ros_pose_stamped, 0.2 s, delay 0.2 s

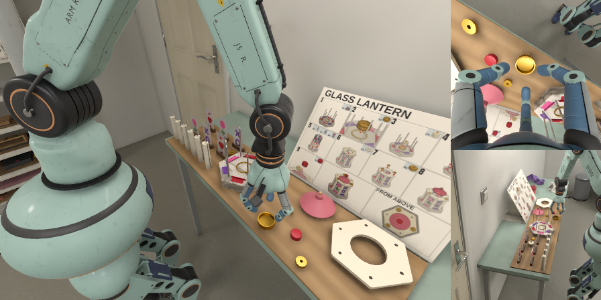R 291 -291 81, 0 0 -100, 0 100 0, 51, tips 0 -39 146, 26 15 145, -26 15 145. Base. Camera 28 -536 513, 44 69 -58, 81 -58 -7
pose: {position: {x: 0.2909, y: -0.2905, z: 0.0806}, orientation: {x: 0.001, y: -1.000, z: -0.001, w: 0.001}}
gripper: {position: 0.0505}
thumb: {thumb_x: 0.0000, thumb_y: -0.0390, thumb_z: 0.1455}
index: {index_x: 0.0263, index_y: 0.0152, index_z: 0.1446}
middle: {middle_x: -0.0263, middle_y: 0.0152, middle_z: 0.1446}
base: {forward: 0.0000, left: 0.0000, turn_left: 0.000}

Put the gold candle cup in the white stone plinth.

pose: {position: {x: 0.2914, y: -0.2895, z: 0.0574}, orientation: {x: 0.000, y: -1.000, z: 0.000, w: 0.000}}
gripper: {position: 0.0607}
thumb: {thumb_x: 0.0000, thumb_y: -0.0390, thumb_z: 0.1465}
index: {index_x: 0.0333, index_y: 0.0192, index_z: 0.1466}
middle: {middle_x: -0.0333, middle_y: 0.0192, middle_z: 0.1466}
